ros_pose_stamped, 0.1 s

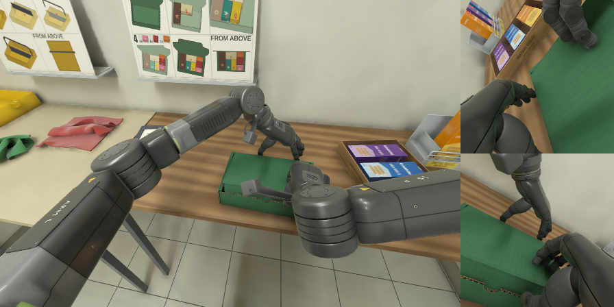R 466 -61 88, 30 8 -95, 94 -19 28, 46, tips 16 19 124, 21 77 125, 5 85 125, -13 82 122, -27 77 109. L 624 -37 54, 17 1 -99, -3 100 0, 96, tips 17 8 123, 21 -106 124, 4 -106 125, -13 -107 122, -28 -105 102. Base. Head 11 34. Camera 160 16 477, 72 16 -67, 18 -98 -3
right_pose: {position: {x: 0.4661, y: -0.0607, z: 0.0881}, orientation: {x: 0.757, y: 0.634, z: 0.141, w: 0.068}}
right_gripper: {position: 0.0462}
right_thumb: {thumb_x: 0.0157, thumb_y: 0.0193, thumb_z: 0.1238}
right_index: {index_x: 0.0211, index_y: 0.0765, index_z: 0.1254}
right_middle: {middle_x: 0.0045, middle_y: 0.0846, middle_z: 0.1251}
right_ring: {ring_x: -0.0127, ring_y: 0.0825, ring_z: 0.1218}
right_little: {little_x: -0.0270, little_y: 0.0774, little_z: 0.1087}
left_pose: {position: {x: 0.6238, y: -0.0367, z: 0.0537}, orientation: {x: -0.017, y: 0.996, z: 0.003, w: 0.086}}
left_gripper: {position: 0.0960}
left_thumb: {thumb_x: 0.0174, thumb_y: 0.0075, thumb_z: 0.1231}
left_index: {index_x: 0.0212, index_y: -0.1059, index_z: 0.1242}
left_middle: {middle_x: 0.0043, middle_y: -0.1060, middle_z: 0.1252}
left_ring: {ring_x: -0.0129, ring_y: -0.1070, ring_z: 0.1217}
left_little: {little_x: -0.0285, little_y: -0.1047, little_z: 0.1020}
base: {forward: 0.0000, left: 0.0000, turn_left: 0.000}
head: {pan: 0.187, tilt: 0.586}

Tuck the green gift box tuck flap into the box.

right_pose: {position: {x: 0.4639, y: -0.0603, z: 0.0848}, orientation: {x: 0.764, y: 0.632, z: 0.120, w: 0.042}}
right_gripper: {position: 0.0458}
right_thumb: {thumb_x: 0.0148, thumb_y: 0.0153, thumb_z: 0.1248}
right_index: {index_x: 0.0211, index_y: 0.0785, index_z: 0.1254}
right_middle: {middle_x: 0.0035, middle_y: 0.0776, middle_z: 0.1251}
right_ring: {ring_x: -0.0127, ring_y: 0.0785, ring_z: 0.1218}
right_little: {little_x: -0.0270, little_y: 0.0814, little_z: 0.1087}
left_pose: {position: {x: 0.6240, y: -0.0368, z: 0.0536}, orientation: {x: -0.018, y: 0.996, z: 0.003, w: 0.086}}
left_thumb: {thumb_x: 0.0186, thumb_y: 0.0074, thumb_z: 0.1231}
left_index: {index_x: 0.0212, index_y: -0.1060, index_z: 0.1243}
left_middle: {middle_x: 0.0044, middle_y: -0.1063, middle_z: 0.1252}
left_ring: {ring_x: -0.0128, ring_y: -0.1070, ring_z: 0.1217}
left_little: {little_x: -0.0286, little_y: -0.1045, little_z: 0.1024}
base: {forward: 0.0001, left: 0.0000, turn_left: 0.000}
